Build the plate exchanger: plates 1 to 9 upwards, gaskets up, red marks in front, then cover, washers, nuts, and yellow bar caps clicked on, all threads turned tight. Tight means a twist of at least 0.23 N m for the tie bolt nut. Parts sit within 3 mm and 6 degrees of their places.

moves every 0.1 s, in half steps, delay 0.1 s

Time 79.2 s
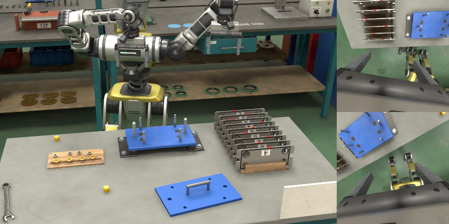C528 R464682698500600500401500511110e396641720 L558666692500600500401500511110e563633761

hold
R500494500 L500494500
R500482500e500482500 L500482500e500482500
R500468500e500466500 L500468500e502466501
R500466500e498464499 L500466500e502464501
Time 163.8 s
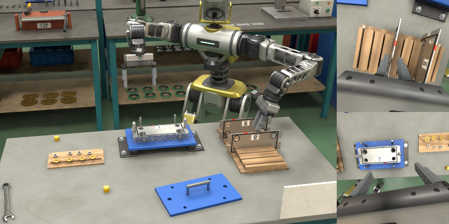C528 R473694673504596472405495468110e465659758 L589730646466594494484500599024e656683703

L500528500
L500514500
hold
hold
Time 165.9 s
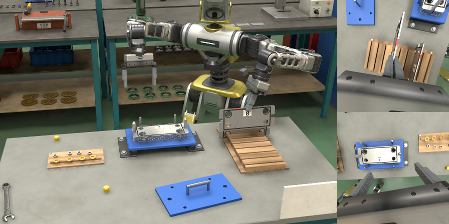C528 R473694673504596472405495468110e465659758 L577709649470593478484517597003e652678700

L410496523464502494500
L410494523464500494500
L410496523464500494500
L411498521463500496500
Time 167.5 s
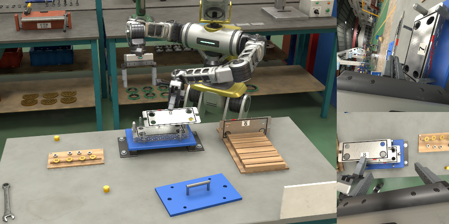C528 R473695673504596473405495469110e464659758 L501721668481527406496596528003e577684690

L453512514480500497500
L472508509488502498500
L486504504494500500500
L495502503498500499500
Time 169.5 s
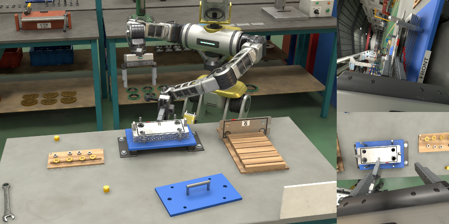C528 R473694673504596472405495468110e465659758 L492735671481514403498599515009e563697700

L501500504e495494503
L499500508
L497498516
L497494522
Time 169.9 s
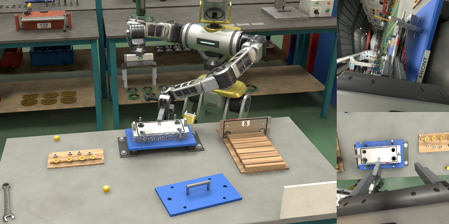C528 R473694673504596472405495468110e465659758 L492735673481514403498599515009e562696701

L500480525
L506464525500500500515
L518448521504500501500
L531440515508500501500
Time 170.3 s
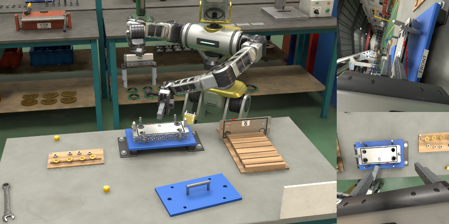C528 R473694673504596472405495468110e465659758 L492730677481514403498599515023e562694700

L548448508516500503500
L563464502522500503500e559470461
L575482496530498504500e575474458
L580492493536498506500
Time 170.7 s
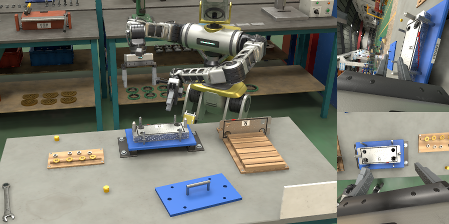C528 R473694673504596472405495468110e465659758 L504720679480527406496596528024e571687693

L585498492538498506500
L587500491538500506500
L587500493538500506500
L586500495538498506500
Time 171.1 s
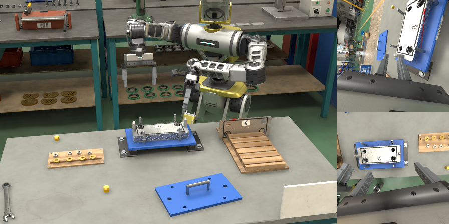C528 R473694673504596472405495468110e465659758 L522720677478551417492584554024e592685686

L583500496539498504500e613492497
L584500494539500504500e622488507
L584500494538500506500
L585506497538500506500
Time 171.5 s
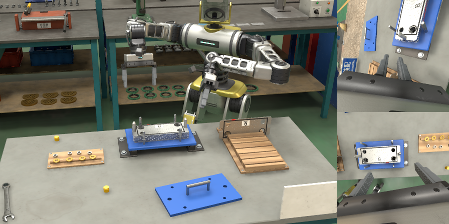C528 R473695673504596472405495468110e465659758 L542720676475573437488562577024e623684686

L585510497539500504500
L585514497539500504500
L585514499538498506500
L585514499538498506500
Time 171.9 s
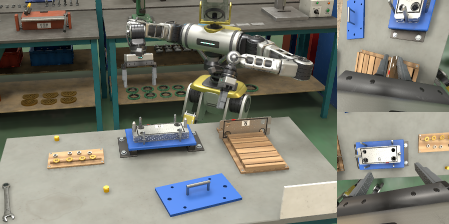C528 R473694673504596472405495468110e465659758 L558722676472586457486541590024e642684693

L585514499539500504500
L583514498539500504500
L575512497534500505500
L563508500528500505500
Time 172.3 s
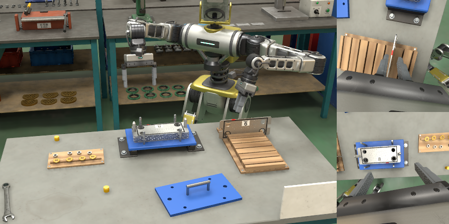C528 R473694673504596472405495468110e465659758 L578725676468593484484511598024e662682710

L546506501520500503500
L529506501514500503500
L513504500
hold
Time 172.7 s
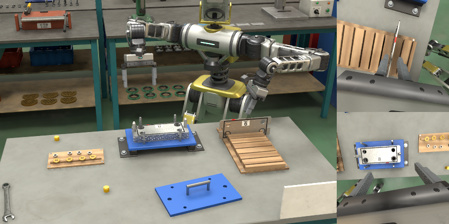C528 R473694673504596472405495468110e465659758 L585726676466594494484500599024e666681714

L500500500
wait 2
L500510500501500498500
L500522500
L500534500
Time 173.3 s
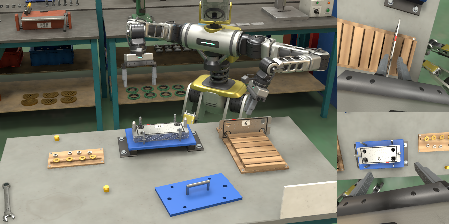C528 R473694673504596472405495468110e465659758 L585727676467594495484500599024e666682714

L500540500
L500536500
L500526500
L500514500
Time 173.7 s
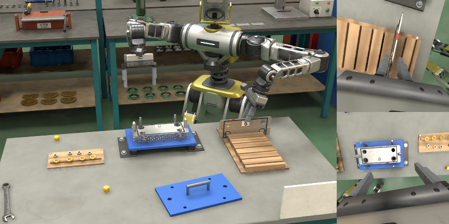C528 R473694673504596472405495468110e465659758 L585735676467594495484500599024e666682714

hold
hold
L500500500500500500476
hold
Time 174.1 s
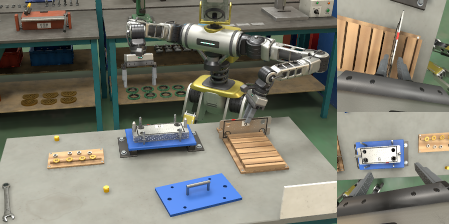C528 R473694673504596472405495468110e465659758 L585736676467594495484500599023e666683714

hold
hold
L500498500
L500494500
L500486500
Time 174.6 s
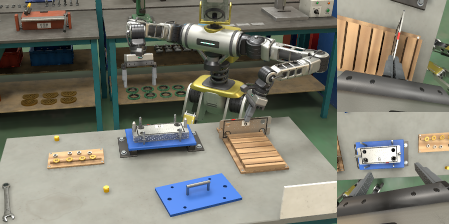C528 R473694673504596472405495468110e465659758 L585736676467594495484500599003e666683714

L500468500
L500450500
L500428500
L496412499
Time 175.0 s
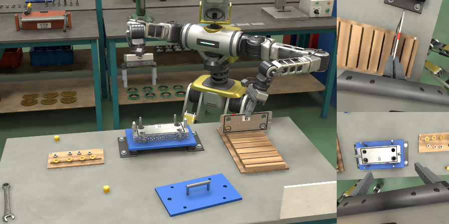C528 R473694673504596472405495468110e465659758 L585728676467594495484500599003e666682714

L485414499494500500500e485488482
L471428499488500498500e478488476
L453452497480500497500e467492466
L437472494472500495500e454496453
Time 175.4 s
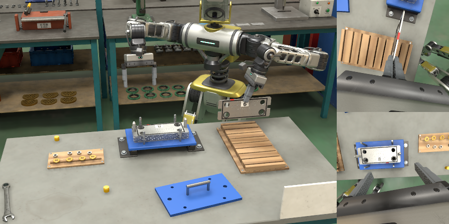C528 R473694673504596472405495468110e465659758 L581711676468594489484506599003e663680710

L424486494468500496500e446496448
L418492494464500494500e434494444
L415494495464500494500
L415494495463500496500
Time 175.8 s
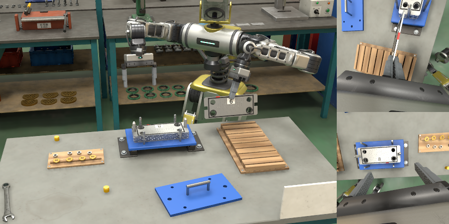C528 R473694673504596472405495468110e465659758 L562708674473589463485534593003e647679696

L415496495463500496500
L415498495462500494500
L415502495462502494500
L415508495463502496500
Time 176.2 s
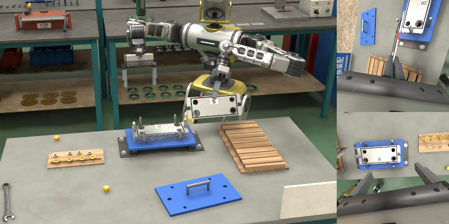C528 R473694673504596472405495469110e465659758 L544708673476576440487559580003e626678687

L415518497463500496500e397502480
L415524497462500494500
L415524497462500494500
L417526497464500494500
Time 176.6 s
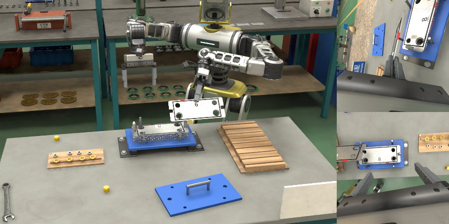C528 R473694673504596472405495469110e465659758 L526713672479558422490579561003e603680684

L417528497464500494500
L415528497462500494500
L414528499462502494500
L418526498464502494500e408520537
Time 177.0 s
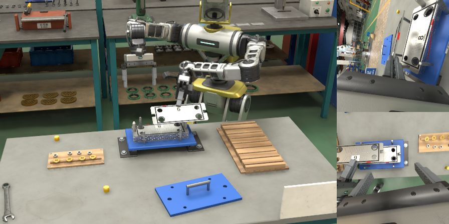C528 R473694673504596472405495469110e465659758 L507719671481536409494593537003e580684689

L427524499468500496500e417520540
L437518500472500495500e430520540
L454516499480500496500e452516530
L472508497488500498500
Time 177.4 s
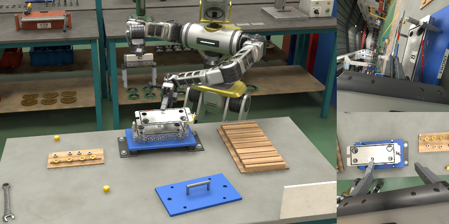C528 R473694673504596473405495468110e464659758 L494722672481518403497598519003e568688695

L488506498494500498500
hold
hold
hold
L501504498
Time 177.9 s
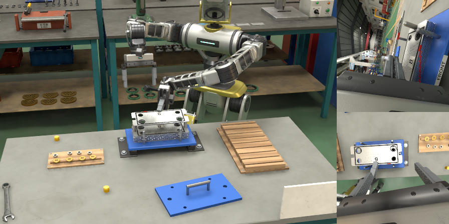C528 R473694673504596472405495468110e465659758 L492723671481515403498599515003e564689698

L501510498497500501500
L503516499
L502520501
L500526500
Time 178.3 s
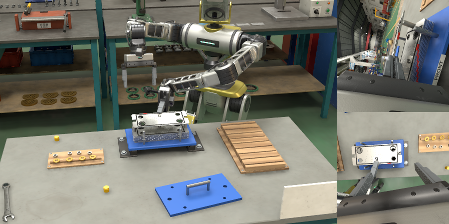C528 R473694673504596472405495468110e465659758 L492727671481514403497599515003e564691698

L500530500
L500532500
L501528498
L501520498
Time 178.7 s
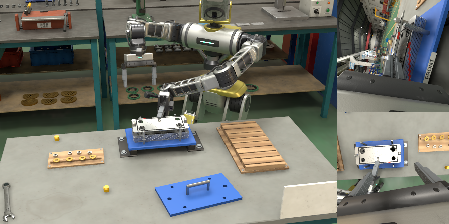C528 R473694673504596472405495468110e465659758 L492732671481514403497599515003e563694699

L501510498500500500510
L501504498500500500506
hold
hold
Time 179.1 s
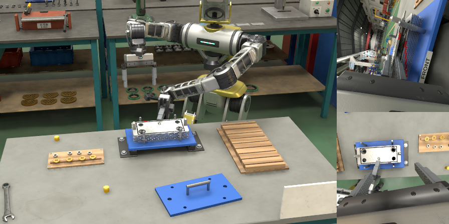C528 R473694673504596472405495468110e465659758 L492735671481514403497599515009e563696700

L499500502
L499500504
L499500508
L497498514
L497496522
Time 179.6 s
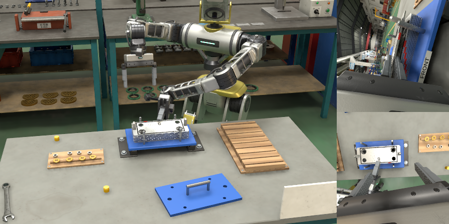C528 R473694673504596472405495468110e465659758 L492735672481514403497599514009e563696700

L500484525
L504470525500500500515e497478497
L515452520502500501500
L526442517506500500500
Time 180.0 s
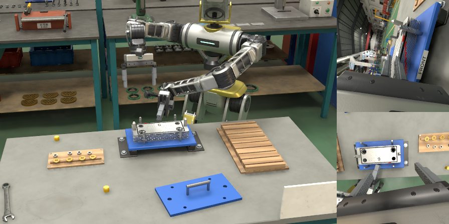C528 R473695673504596472405495469110e465659758 L492730677481514403497599515024e562693700

L542444508515500501500
L555454499520498503500
L566468491528498505500
L574478487532500504500e585480459
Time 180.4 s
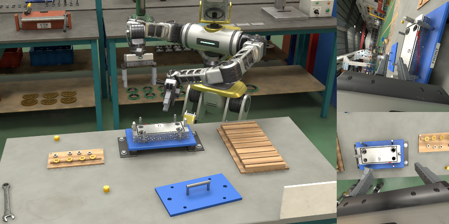C528 R473694673504596472405495468110e465659758 L500720679481523405496597524024e569687694

L578484486534500505500e595482462
L580484489536500506500e596486471
L578486488536500506500e601486477
L578484488534498505500
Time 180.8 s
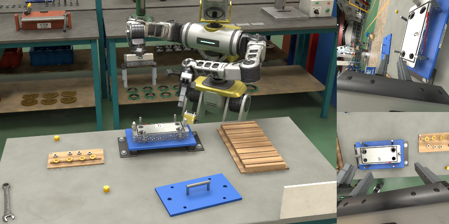C528 R473694673504596472405495469110e465659758 L519715676479548415492586551024e595683685

L578484488536498506500
L575482489536500506500
L568486491532500504500
L559488492526500504500
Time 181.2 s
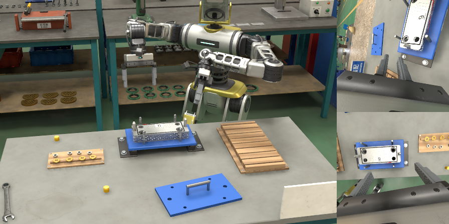C528 R473694673504596472405495468110e465659758 L535712674477568430489570571024e616681685

L542490495518500504500
L527494496512500502500
hold
L503500499
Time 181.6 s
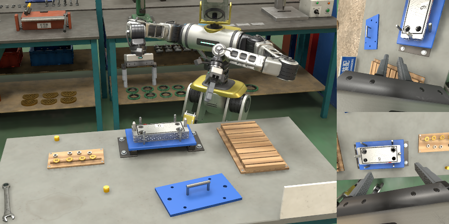C528 R473694673504596472405495468110e465659758 L543710673475575439488560579024e625681687

hold
hold
B500500497
B500500487
B500500472
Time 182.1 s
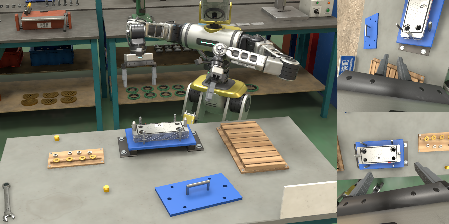C528 R472694673504596472405495469110e465659758 L543710673475575439488560579024e625681687

R497500501 L497498501 B500500457
R495500503 B500500446
L497500501 B500500436
B500500430
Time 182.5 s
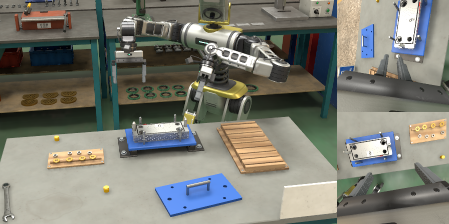C528 R459694685501596472402495480110e461659770 L529710676468575442497560580024e612681680

B500500426
B500500426
B500500429
B500500436
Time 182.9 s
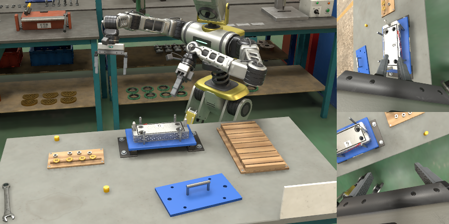C528 R435694714494596473400495504110e457659799 L500710688455575452516560578024e579681672

B500500445
B500500456
B500500469
R503500499 B500500484
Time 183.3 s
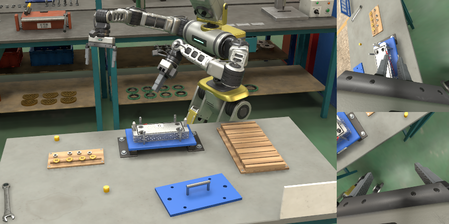C528 R424694733490596474402495518110e458659811 L486710698449575458527560575024e564681671

L501500498 B504500491
R501500496 L503500497 B513500485
L499500497 B526499469
R494504500 L494502500 B538498454
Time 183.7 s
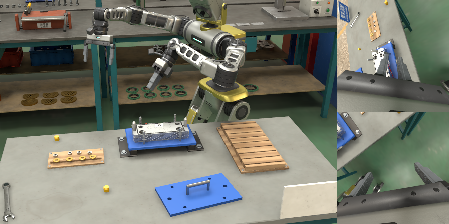C528 R420694738489596474403495522110e457659815 L480710701447575461530560574024e557681670

B547498441
R497502503 B554497433
L499500502 B557496429
B557496429
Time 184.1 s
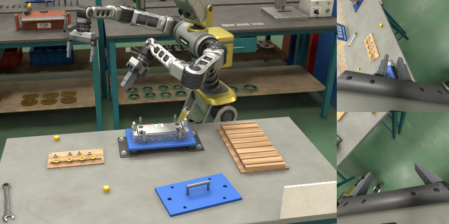C528 R395694754485596477408495538110e444659824 L448710708441575470542560568024e519681665

B554497433
B548497440
B539498451
B527499465
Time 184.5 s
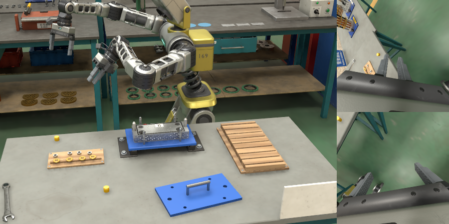C528 R368695779481596480417495556110e431659837 L411710723437575482555560558024e472681667

L503498497 B514500482
R504496495 B504500496
L505498497 B501500506
B502500513
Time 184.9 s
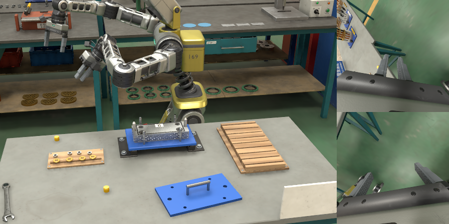C528 R361694788480596481421495561110e427659842 L400710729436575486558560555024e458681669

B505500520
B507500526
R501500498 L501500498 B508500533
B510500539
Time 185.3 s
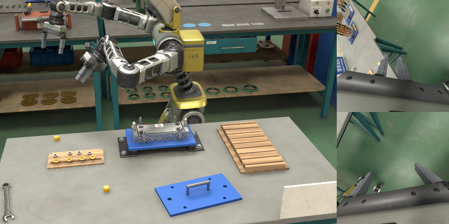C528 R359694780480596480418495557110e422659837 L401710723436575483555560558024e462681666

R501500496 L501500498 B511501544
B513501550
B514501556
B515501561
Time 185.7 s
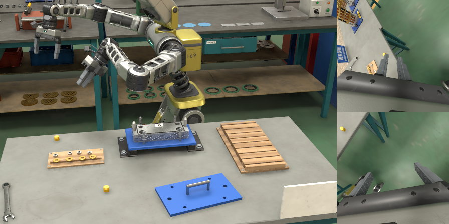C528 R356694755484596478410495544110e408659819 L406710706439575474546560565024e477681658

B516501565
B517501569
L501500498500498500500 B517501573
R501500498 B518501577
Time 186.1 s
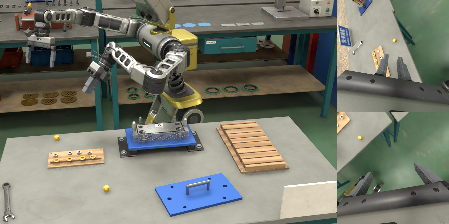C528 R358694723488596475403495525110e396659795 L416710685446575462532560573024e496681651

B519501580
B520501582
B521502583
R500500500 L502500501 B521502585
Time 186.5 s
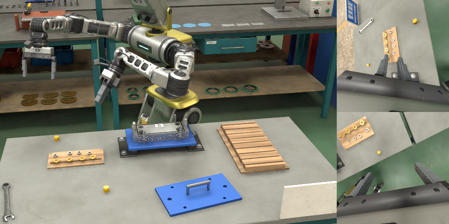C528 R366694690494596473400495504110e389659773 L432710665455575452516560578024e513681649

B521502586
B521502587
L500500500 B521502586
B520501585
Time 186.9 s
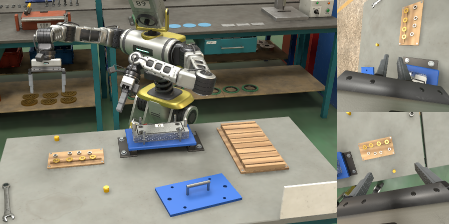C528 R389694650502596472403495476110e388659731 L459710644471575441493560580024e545681653

B520501584
B520501582
B520502580
B519502577
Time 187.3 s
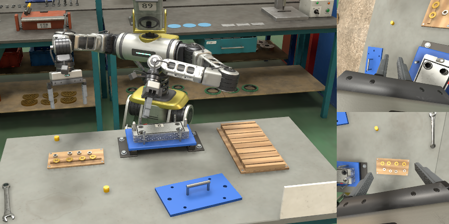C528 R413694624508596473411495455110e393659707 L482710634484575436476560576024e562681659

B518501574
B517501570
B516501566
B515501561
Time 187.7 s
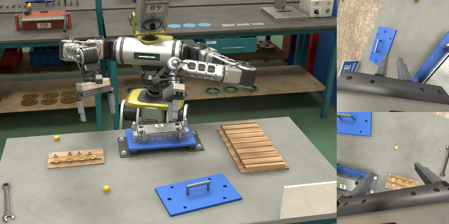C528 R443695604513596476423495437110e405659680 L508710629499575434460560569024e580681671

L500500500 B513501556
R497500501 B512501551
L498500499 B511500546
L498500499 B510500540
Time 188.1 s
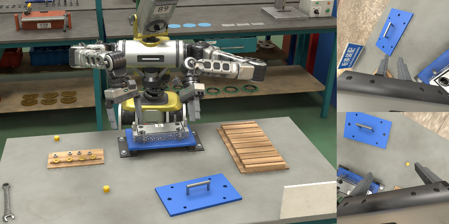C528 R471694592518596479436495423110e421659659 L531710629511575435447560560024e594681685

R498500499 B508500533
B506500526
B505500520
B504500514
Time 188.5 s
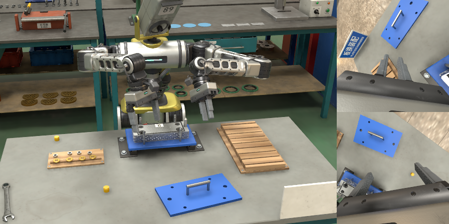C528 R485695589520596480443495418110e428659651 L541710631517575436442560555024e599681692

R498500499 L498500499 B502500507
L498500499
L498500499500502500500
L500500500
